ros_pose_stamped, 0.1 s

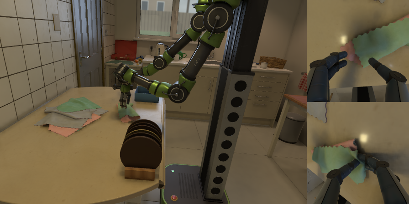R 581 -211 798, -10 48 -87, 17 -86 -49, 2, tips 0 -4 146, 12 8 148, -12 23 143. L 519 8 879, 0 0 -100, -18 -98 0, 50, tips 0 34 145, 12 -33 146, -12 -33 146. Base. Camera 305 1119 1342, 3 -93 -36, -100 -6 6
right_pose: {position: {x: 0.5814, y: -0.2106, z: 0.7983}, orientation: {x: -0.963, y: -0.093, z: 0.025, w: 0.250}}
right_gripper: {position: 0.0022}
right_thumb: {thumb_x: 0.0000, thumb_y: -0.0036, thumb_z: 0.1456}
right_index: {index_x: 0.0115, index_y: 0.0081, index_z: 0.1482}
right_middle: {middle_x: -0.0115, middle_y: 0.0233, middle_z: 0.1430}
left_pose: {position: {x: 0.5190, y: 0.0076, z: 0.8789}, orientation: {x: 0.996, y: -0.089, z: 0.000, w: 0.002}}
left_gripper: {position: 0.0500}
left_thumb: {thumb_x: 0.0000, thumb_y: 0.0342, thumb_z: 0.1451}
left_index: {index_x: 0.0115, index_y: -0.0328, index_z: 0.1464}
left_middle: {middle_x: -0.0115, middle_y: -0.0331, middle_z: 0.1460}
base: {forward: 0.0000, left: 0.0000, turn_left: 0.000}

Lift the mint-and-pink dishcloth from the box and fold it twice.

right_pose: {position: {x: 0.5815, y: -0.2094, z: 0.8009}, orientation: {x: -0.962, y: -0.092, z: 0.026, w: 0.257}}
right_gripper: {position: 0.0000}
right_thumb: {thumb_x: 0.0000, thumb_y: 0.0199, thumb_z: 0.1304}
right_index: {index_x: 0.0115, index_y: -0.0148, index_z: 0.1364}
right_middle: {middle_x: -0.0115, middle_y: 0.0132, middle_z: 0.1420}
left_pose: {position: {x: 0.5193, y: 0.0077, z: 0.8788}, orientation: {x: 0.996, y: -0.089, z: -0.001, w: 0.002}}
left_gripper: {position: 0.0502}
left_thumb: {thumb_x: 0.0000, thumb_y: 0.0343, thumb_z: 0.1451}
left_index: {index_x: 0.0115, index_y: -0.0329, index_z: 0.1463}
left_middle: {middle_x: -0.0115, middle_y: -0.0332, middle_z: 0.1459}
base: {forward: 0.0001, left: 0.0000, turn_left: 0.000}
